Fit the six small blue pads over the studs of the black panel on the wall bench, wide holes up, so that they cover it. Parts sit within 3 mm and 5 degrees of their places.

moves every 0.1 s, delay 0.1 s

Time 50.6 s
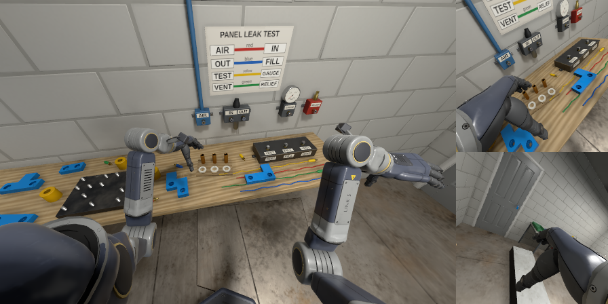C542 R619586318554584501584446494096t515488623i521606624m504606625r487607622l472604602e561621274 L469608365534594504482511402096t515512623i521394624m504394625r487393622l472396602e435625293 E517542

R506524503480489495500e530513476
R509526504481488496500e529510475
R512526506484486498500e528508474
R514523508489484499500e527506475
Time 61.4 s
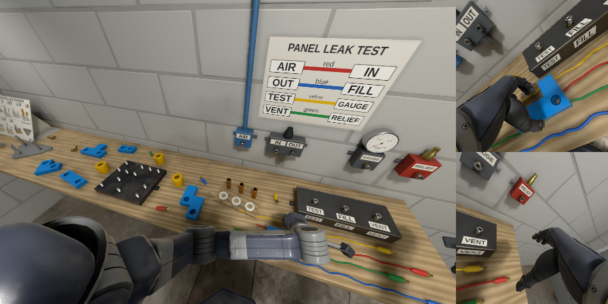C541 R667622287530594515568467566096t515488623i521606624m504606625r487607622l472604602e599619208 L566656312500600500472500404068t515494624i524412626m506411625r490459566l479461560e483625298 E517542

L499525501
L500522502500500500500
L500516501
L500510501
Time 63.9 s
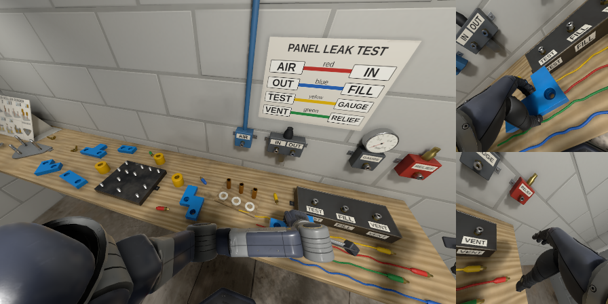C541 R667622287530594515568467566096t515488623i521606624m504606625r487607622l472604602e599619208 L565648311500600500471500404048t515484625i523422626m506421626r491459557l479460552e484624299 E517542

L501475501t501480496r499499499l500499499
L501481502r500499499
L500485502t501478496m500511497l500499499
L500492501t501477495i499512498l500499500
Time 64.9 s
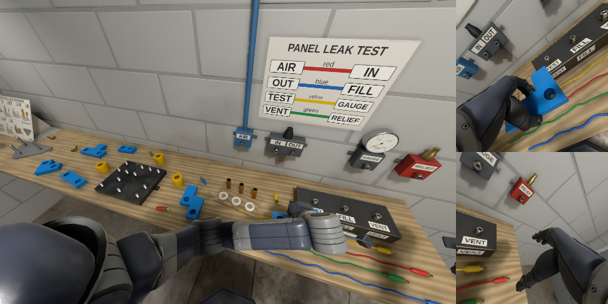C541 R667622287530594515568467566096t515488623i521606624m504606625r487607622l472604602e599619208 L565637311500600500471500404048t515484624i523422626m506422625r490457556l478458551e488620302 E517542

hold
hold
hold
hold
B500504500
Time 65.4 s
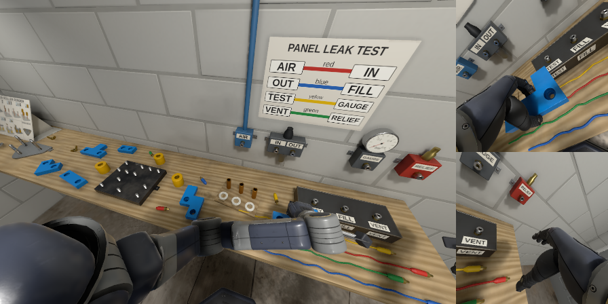C541 R667622287530594515568467566096t515488623i521606624m504606625r487607622l472604602e599619208 L565637312500600500471500404048t515484624i523422626m506422625r490457556l478458551e488621302 E517542

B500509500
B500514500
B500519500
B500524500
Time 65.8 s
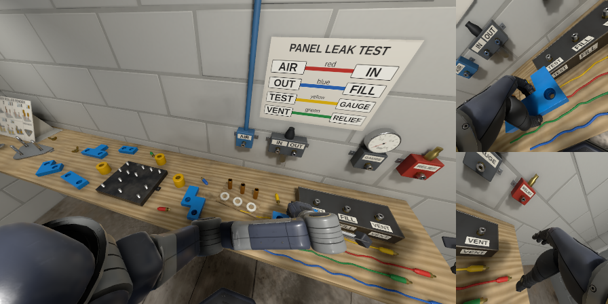C541 R666622287530594516568467566096t515488623i521606624m504606625r487607622l472604602e598619208 L565637312499600500471500404048t515484624i523422626m506422625r490457556l478458551e487621302 E517542

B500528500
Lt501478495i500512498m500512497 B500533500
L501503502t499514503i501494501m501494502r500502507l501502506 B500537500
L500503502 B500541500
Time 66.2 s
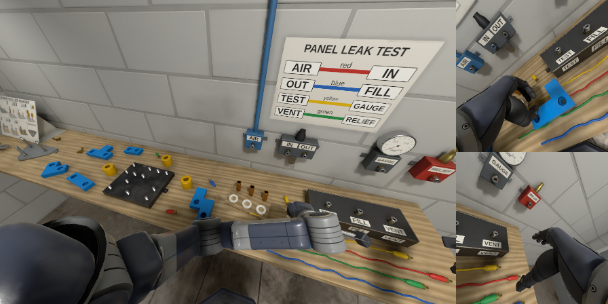C541 R666622287530594515568467566096t515488623i521606624m504606625r487607622l472604602e599619208 L565637312500600500471500404014t516462620i523433624m506433622r490457556l478458551e488621302 E517542

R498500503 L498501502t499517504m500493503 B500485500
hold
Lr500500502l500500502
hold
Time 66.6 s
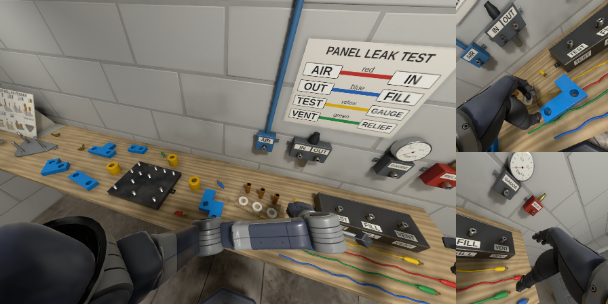C541 R670620286531594515568467566096t515488623i521606624m504606625r488607622l472604602e606619206 L569636311501600500471500404039t515480624i523426625m506426626r490459563l479460557e496620300 E517542

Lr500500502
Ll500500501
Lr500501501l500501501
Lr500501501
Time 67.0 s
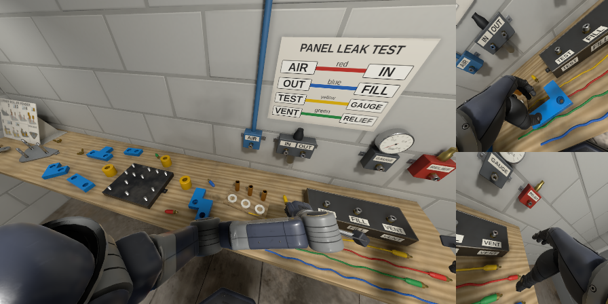C541 R665621288531594516568467566096t515488623i521606624m504606625r487607622l472604602e599620208 L564636312500600500471500404040t515480624i523426625m506426626r490459565l478460559e487621302 E517542

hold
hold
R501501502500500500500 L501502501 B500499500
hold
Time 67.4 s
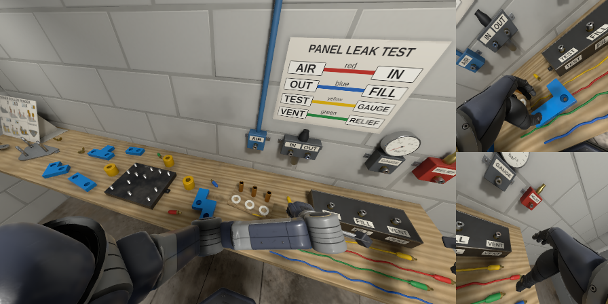C541 R667622287530594515568468566096t515488623i521606624m504606625r487607622l472604602e598619208 L565637312499600500471500404040t515480624i523426625m506426626r490460566l478461560e488620302 E517542

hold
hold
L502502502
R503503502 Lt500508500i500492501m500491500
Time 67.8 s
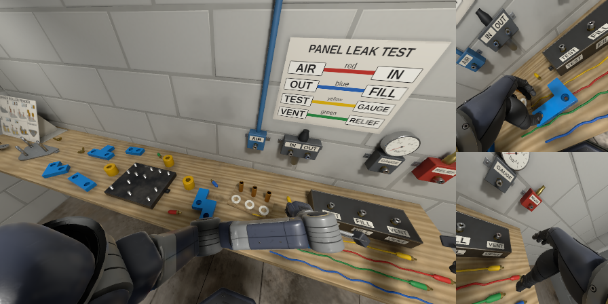C541 R666621287531594515568467566096t515488623i521606624m504606625r487607622l472604602e600620208 L565637312500600500471500404040t515480624i523426625m506426626r490460566l478461560e488621302 E517542

Lt500515500i500486501m500485500
Lt500513500i500487500
hold
hold
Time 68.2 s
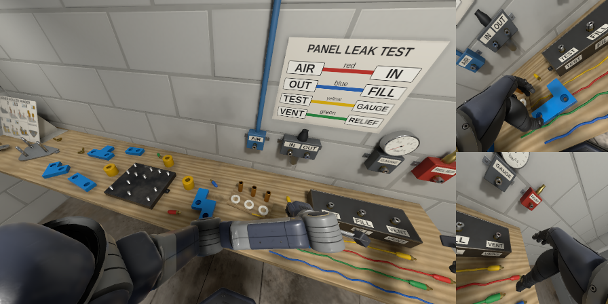C541 R666622288531594515568467566096t515488623i521606624m504606625r487607622l472604602e599620208 L564637312500600500471500404064t515492625i524414626m506413626r490460566l478461560e487621302 E517542

hold
L503508503500499500500
L507520506500497500500
L509531506500496500500
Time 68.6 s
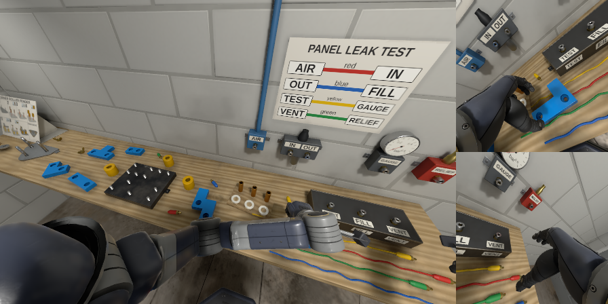C541 R666621288531594515568467566096t515488623i521606624m504606625r487607622l472604602e599620208 L565638312500600500472500404069t515495624i524411625m506411626r490460566l478461560e488621302 E517542

L507538505500496500500
L504541503500497500500
L502540502500497499500
L500536501
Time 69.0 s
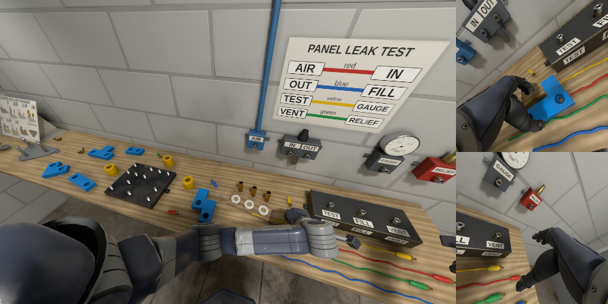C541 R666621288531594515568467566096t515488623i521606624m504606625r487607622l472604602e599620208 L568653314499600500477500403069t515495624i524411625m506411626r490460566l478461560e487623298 E517542

L500531502500499500500
L500524502500499500500
L501516501
L501509501
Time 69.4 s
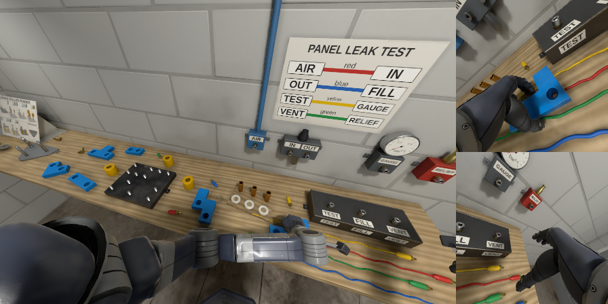C541 R666621288531594515568467566096t515488623i521606624m504606625r487607622l472604602e599620208 L568666314500600500480500402069t515495624i524411625m506411626r490460566l478461560e485626296 E517542

hold
hold
Lt500496500i500504500m500504500
Lt500488500i500512500m500512500
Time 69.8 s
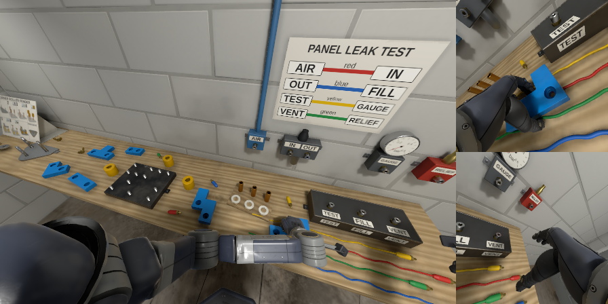C541 R666621288531594515568467566096t515488623i521606624m504606625r487607622l472604602e599620208 L568668314500600500480500402068t515495624i524411625m506411626r490460566l478461560e485626295 E517542

Li500512500m500512500
Lt500495500i500507500m500507500
Lt501492499i500503500m500503499r500500499l501500499
Lt501479496i499508499m500508497r500500497l501499498
Lt502467492i499514498m500514496l501500497
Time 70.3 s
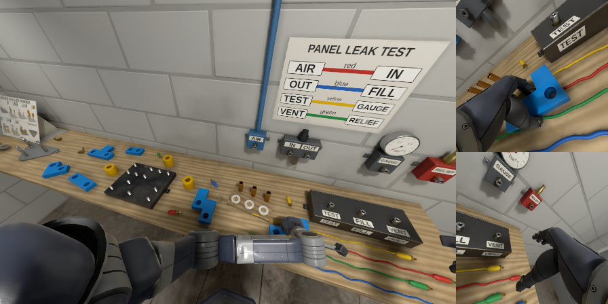C541 R666621288531594515568467566096t515488623i521606624m504606625r487607622l472604602e599620208 L568668314500600500480500402050t515487625i524421625m506421626r490460566l478461559e485626295 E517542

Li499515497r500500497l501500497
L500501502t503468491i499518496m499518495r500500497l501500498
L500498502t503469492i498518497r500500497l500500498
L500494501t503471493i498516497m499516496r500500497l500500498
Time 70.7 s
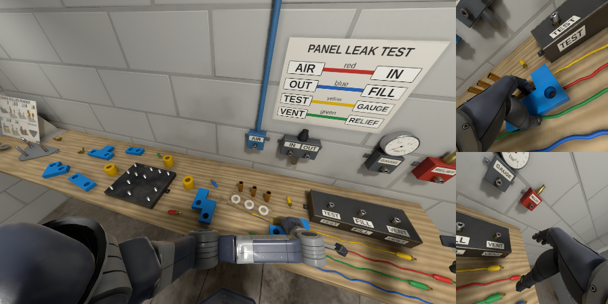C541 R666621288531594515568467566096t515488623i521606624m504606625r487607622l472604602e599620208 L568668314500600500480500402047t515484624i524422625m506422625r490460562l479461556e485626295 E517542

L501486501t502472494i499515498m500514497r500500497l500500498e501498502
L501480502t502475495i499513498m500513497l500499498
L500472502t501477495i499512498m500512497r500499498l500499498
L500467501t501479496i499511498m500511497
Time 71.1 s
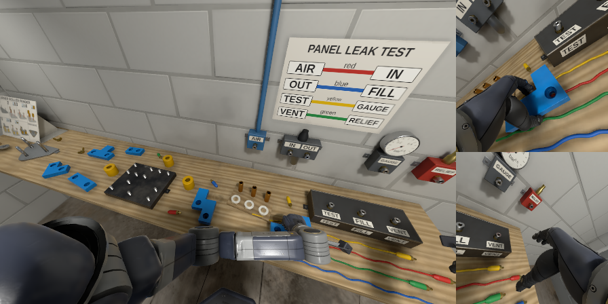C541 R666622288531594515568467566096t515488623i521606624m504606625r487607622l472604602e599620208 L568660314500600500480500402048t515484624i524422625m506422625r490460559l479460553e485625297 E517542

L501467501t501480496r500499498l500499498
L501469501t501481497i499510499m500510498r499499499
L500472502t501480497r499499499l500499499
L500476502t501478496i499511498m500511497r499499499
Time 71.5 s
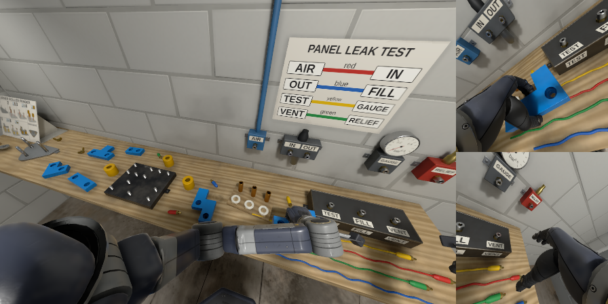C541 R666622288531594515568467566096t515488623i521606624m504606625r487607622l472604602e599620208 L568646314500600500480500402048t515485624i523422626m506422625r490459557l478459551e488622299 E517542

L501481501
L501485501
L500492502
hold
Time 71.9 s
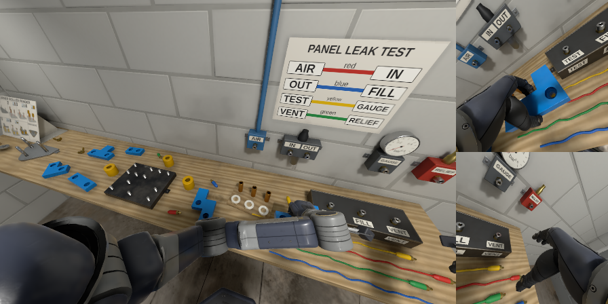C541 R666622288531594515568467566096t515488623i521606624m504606625r487607622l472604602e599620208 L568638314500600500480500402048t515485625i523422625m507422625r490458556l478459551e491619301 E517542

Lt501477495r500499500
hold
B500501500
Lt502476495i499512498m499512497 B500504500
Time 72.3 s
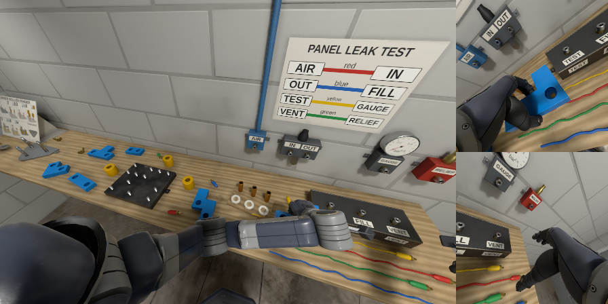C541 R666622288531594515568467566096t515488623i521606624m504606625r487607622l472604602e599620208 L568637314500600500480500402048t515485624i524422625m507422625r490457556l478459551e491619301 E517542

B500508500
B500514500
B500521500
B500527500
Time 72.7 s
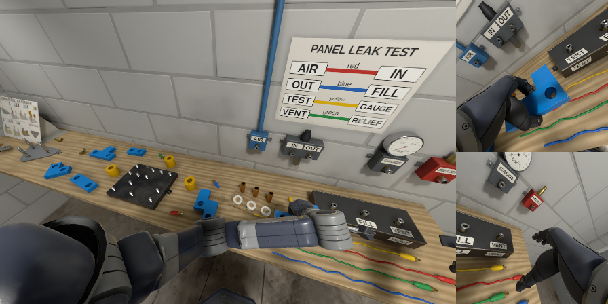C541 R665622288530594515568467566096t515488623i521606624m504606625r487607622l472604602e599620208 L567638314500600500480500402048t515485624i523422625m506422625r490457556l478459551e491619301 E517542

B500533500
B500538500
B500543500
B500547500
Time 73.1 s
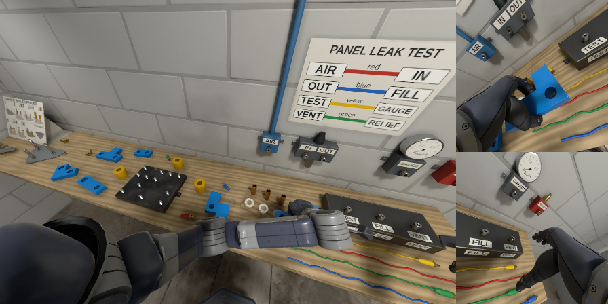C541 R665622288531594515568467566096t515488623i521606624m504606625r487607622l472604602e601620207 L567638314500600500480500402048t515485624i523422625m506422625r490457556l478459551e493619301 E517542

B500552500
B500556500
B501560499
B501564500
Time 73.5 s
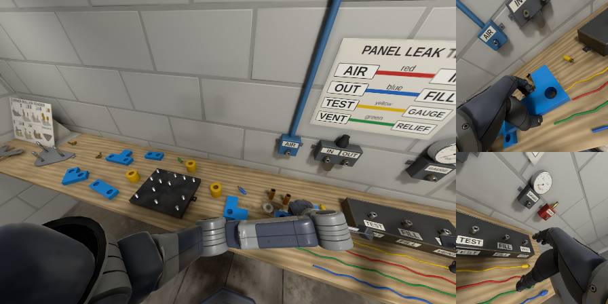C541 R666621287531594515568467566096t515488623i521606624m504606625r487607622l472604602e603619205 L568638313500600499480499402048t515485624i523422625m506422625r490457556l478459551e495619298 E517542

B500567501
B500568500
B500569499
B500570499
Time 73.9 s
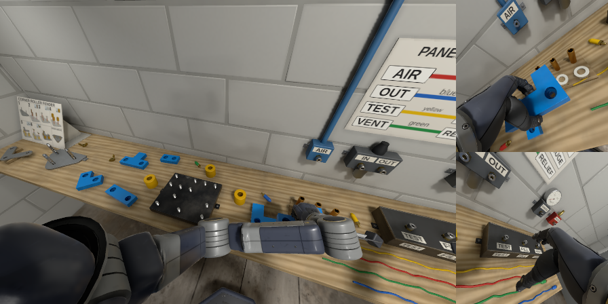C541 R668621283531594515568467565096t515488623i521606624m504606625r487607622l472604602e604619201 L570637309500600500480500402048t515485624i523422625m506422625r490457556l478459551e499618295 E517542

B500572500
B501573500
B501573500
B500573501
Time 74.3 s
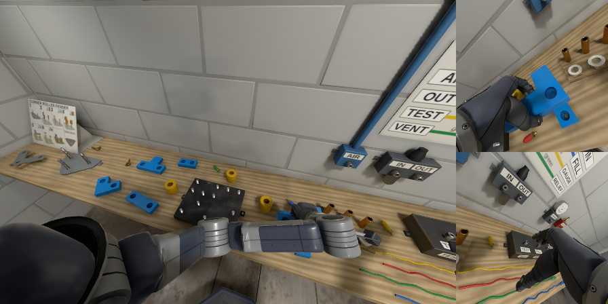C541 R669620283531594515568467566096t515488623i521606624m504606625r487607622l472604602e606619201 L571637310501600500480500402048t515485624i523422625m506422625r490457556l478459551e501618295 E517542

B500570499
B501568498
B500566499
B499564500
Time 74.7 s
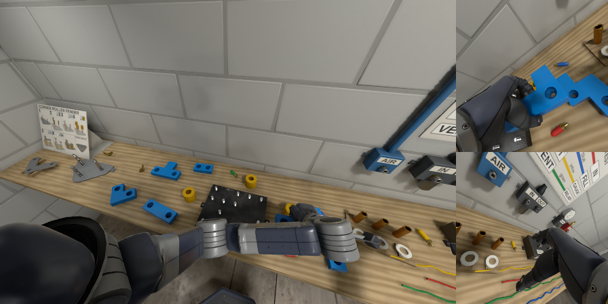C542 R664622281530594515568468566096t515488623i521606624m504606625r487607622l472604602e596619196 L565637307499600499480499402048t515485624i523422625m506422625r490457556l478459551e491618291 E517542

B499561501
B500557500
B501552500
B501548499
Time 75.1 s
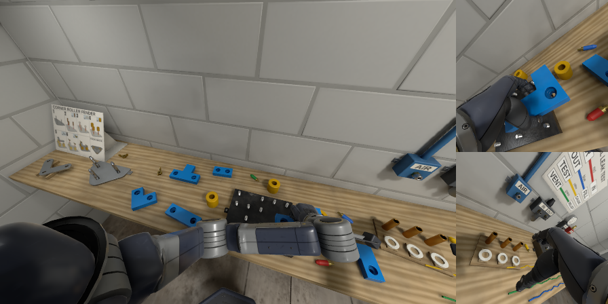C542 R665621281531594515568467566096t515488623i521606624m504606625r487607622l472604602e598619197 L566637307500600500480500402048t515485624i523422625m506422625r490457556l478459551e493618292 E517542

B501544500
B500539500
B500534500
B500528500
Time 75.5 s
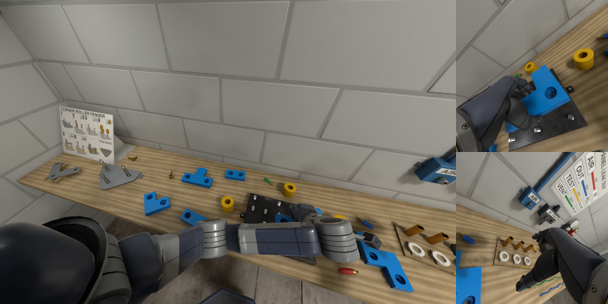C542 R665621281531594515568467566096t515488623i521606624m504606625r487607622l472604602e597619197 L566637307500600500480500402048t515485624i523422625m506422625r490457556l478459551e492618292 E517542

B500522500
B500516500
B500510500
B500504500
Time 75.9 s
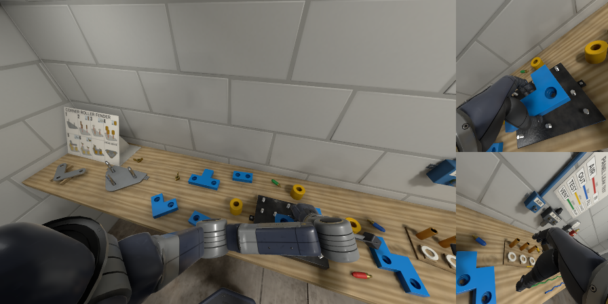C542 R665621281531594515568467566096t515488623i521606624m504606625r487607622l472604602e595619198 L566637307500600500480500402048t515485624i523422625m506422625r490457556l478459551e490618292 E517542

hold
hold
hold
hold
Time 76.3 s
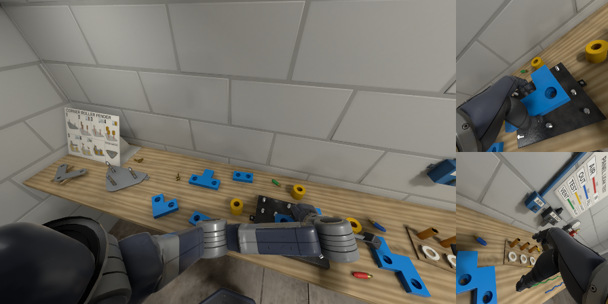C542 R664621281530594515568468566096t515488623i521606624m504606625r487607622l472604602e594619198 L566637307500600500480500402048t515485624i523422625m506422625r490457556l478459551e490618293 E517542

hold
L493499501500508499500
R499499499 L488500503500516499500
L485501504500519500500t500476495m500511498
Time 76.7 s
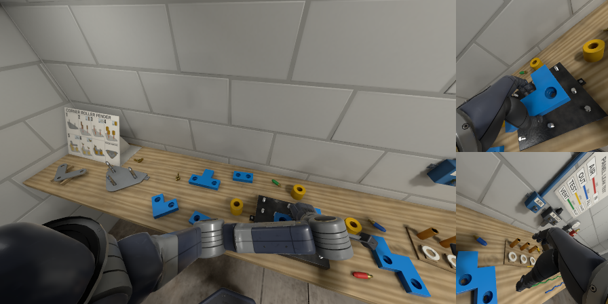C542 R664621281530594515568468566096t515488623i521606624m504606625r487607622l472604602e594619198 L564637308500600500472500404048t515485624i523422625m506422625r490457556l478459551e488619293 E517542

L485501504500519500500
L486500504500518499500
L486500504500518499500
L486501504500518499500t503477495m500512497
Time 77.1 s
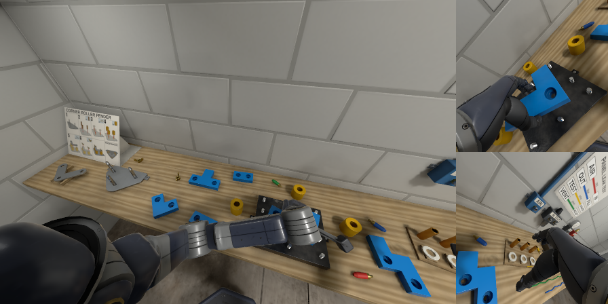C542 R664621281530594515568467566096t515488623i521606624m504606625r487607622l472604602e594619198 L559638310501600499446500416048t513484624i523422625m506422626r490457556l478459551e477624294 E517542

L486501504500519499500
L486500504500519499500
L485500504500518499500
L485501504500518500500
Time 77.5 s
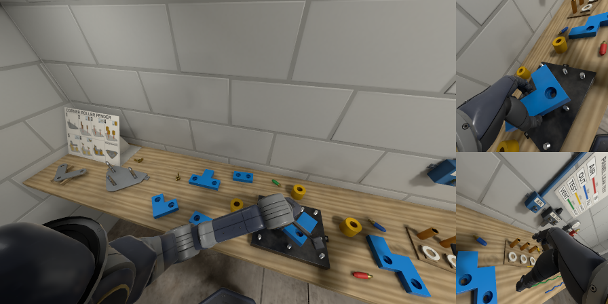C542 R664621281530594515568467566096t515488623i521606624m504606625r487607622l472604602e594619198 L552639312501600499422500437048t514484624i524422625m506422626r490457556l478459551e464629291 E517542

L486501504499518500500e483502501
L486501505499519499500
L486501505500519499500
L486502504500518500500
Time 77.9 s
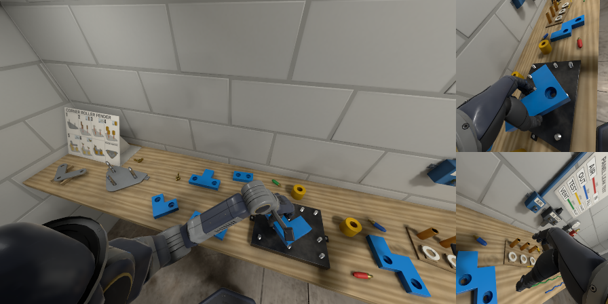C542 R664621281530594515568467566096t515488623i521606624m504606625r487607622l472604602e594619198 L547640314501600497409500458048t514484624i524422625m506422626r490457556l478459551e459629291 E517542

L486502504500518500500
L486502504500519500500
L487503504499519500500
L487504504499518500500
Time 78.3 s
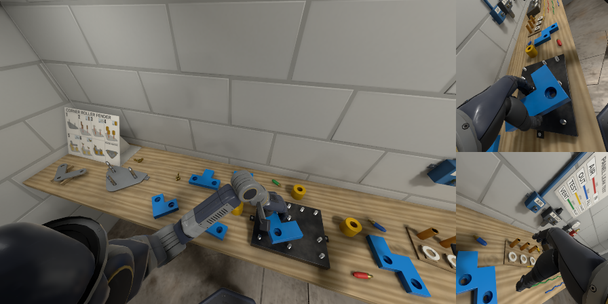C542 R664621281530594515568467566096t515488623i521606624m504606625r487607622l472604602e594619198 L542641316500600497401500485048t514484624i524422625m506422626r490457556l478459551e454629291 E517542

L487505504500518499500
L489507504500518499500
L490509503499517500500t503478496i499511498m499511497
L492511502499515500500
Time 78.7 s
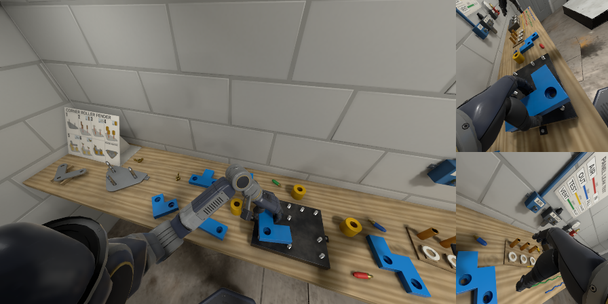C542 R664621281530594515568467566096t515488623i521606624m504606625r487607622l472604602e594619198 L537644318500600496401500513048t514484624i524422625m506422626r490457556l478459551e452628293 E517542

L495513501500513500500
L497512500500508500500
L498509499t501476495i499512498
L499505499
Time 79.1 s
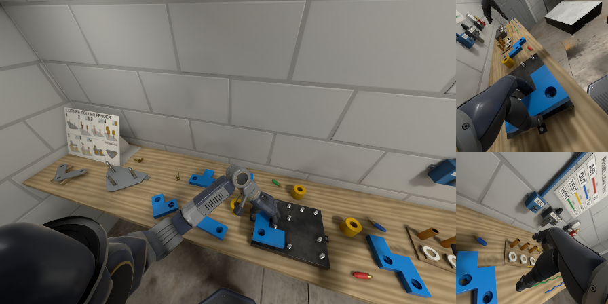C542 R664621281530594515568468566096t515488623i521606624m504606625r487607622l472604602e594619198 L536650319499600495404500528048t516485624i523422625m506422625r490457556l478459551e451627294 E517542

L499501499
hold
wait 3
L498497499
L498496497
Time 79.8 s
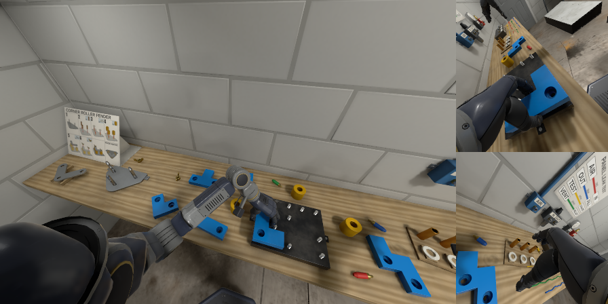C542 R664621281530594515568467566096t515488623i521606624m504606625r487607622l472604602e594619198 L536651319499600496404500528048t515485624i523422625m506422625r490457556l478459551e451628294 E517542

hold
L498498498
hold
hold
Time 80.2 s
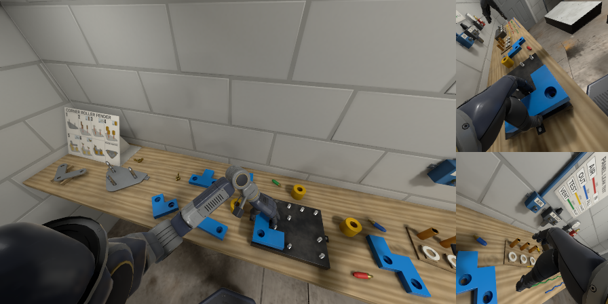C542 R664621281530594515568467566096t515488623i521606624m504606625r487607622l472604602e594619198 L535650318499600496404500528048t515485624i523422625m506422625r490457556l478459551e451628294 E517542

L499499500
L501500502501501500500
L502500503
L501501502
L499502500
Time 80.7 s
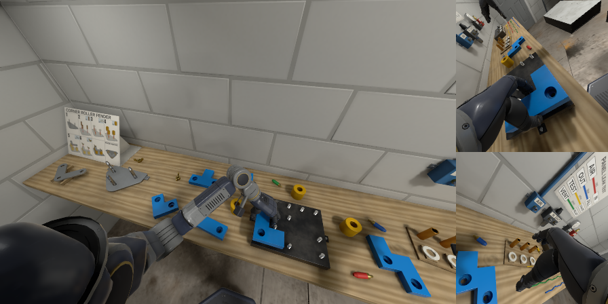C542 R664621281530594515568467566096t515488623i521606624m504606625r487607622l472604602e594619198 L536651319499600496404500529048t515485624i523422625m506422625r490457556l478459551e452627295 E517542

hold
L499500499
hold
hold
L499500499
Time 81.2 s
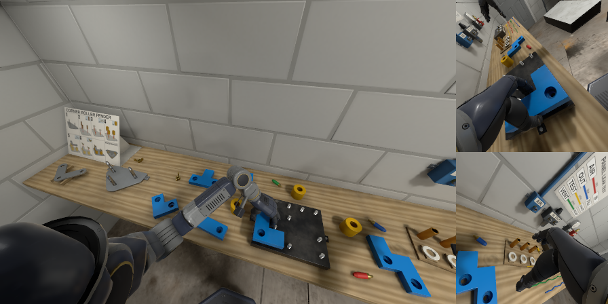C542 R664621281530594515568467566096t515488623i521606624m504606625r487607622l472604602e594619198 L536652319499600496404500529048t515485624i523422625m506422625r490457556l478459551e452628294 E517542

L499502499500500499500
L499502499
L498502499
L498502499t500477495m500511498
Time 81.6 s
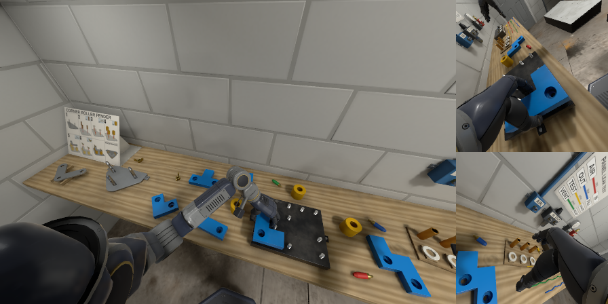C542 R664621281530594515568467566096t515488623i521606624m504606625r487607622l472604602e594619198 L536653319499600497404500529048t515485624i523422625m506422625r490457556l478459551e452628294 E517542

L499503499
L499504500
L499506499
L499506500
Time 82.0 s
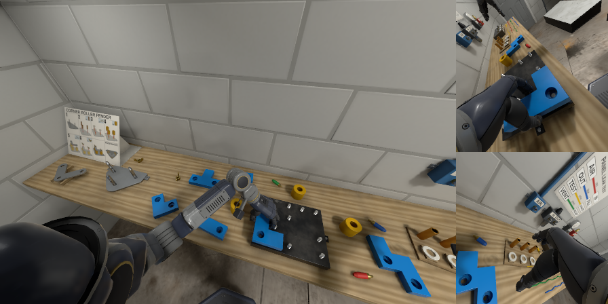C542 R664621281530594515568467566096t515488623i521606624m504606625r487607622l472604602e594619198 L536656319499600496404500529048t514485624i523422625m506422626r490457556l478459551e451629292 E517542

L499506500
L499506500
L499506500
L499504500
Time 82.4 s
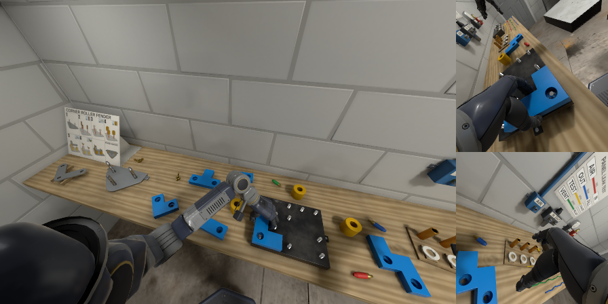C542 R664621281530594515568467566096t515488623i521606624m504606625r487607622l472604602e594619198 L536658319499600496404500529048t514485624i523422625m506422626r490457556l478459551e451629292 E517542

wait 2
L499500499t501483497i500509499m500508498
Lt500494500i500503500m500503500
Lt500501500i500499500m500499500
Lt500502500i500498500m500498500
Lt500503500i500496500m500496500
